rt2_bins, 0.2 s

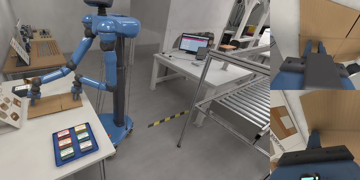R 703 -73 28, 41 -2 -91, -91 4 -41, 0. L 348 4 25, 28 -1 -96, 96 -5 28, 25. Base. Camera 474 1246 870, -46 -71 -53, -86 51 6

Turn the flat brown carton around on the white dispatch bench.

0 128 128 128 128 128 128 255 128 128 128 128 128 128 187 128 128 128
